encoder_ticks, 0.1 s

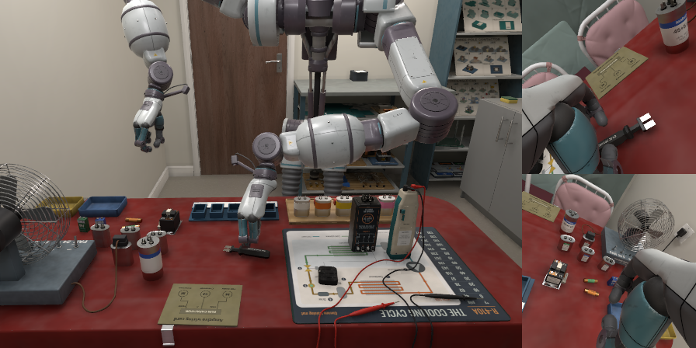R joints -4 119 -43 133 -10 -32 128, 374 -515 197, 0 0 -100, 98 -18 0, 10, tips 24 36 133, 26 79 135, 8 54 93. L joints 67 18 -93 96 19 -76 87, 614 -126 43, 0 -1 -100, -100 3 0, 19, tips 24 -31 133, 25 -86 135, 8 -55 93. Torso joints 552. Base. Camera 1438 65 600, -90 -18 -39, -19 98 -1
2006,3400,1558,3564,1939,1689,3499,10,24,36,133,26,79,135,8,54,93,2810,2251,991,3135,2264,1183,3041,19,24,-31,133,25,-86,135,8,-55,93,552,0,0,2048

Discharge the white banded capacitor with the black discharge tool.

2006,3400,1559,3564,1940,1689,3499,10,24,37,133,26,79,135,8,54,93,2805,2249,990,3123,2260,1193,3040,19,24,-31,133,25,-86,135,9,-55,93,552,0,0,2048
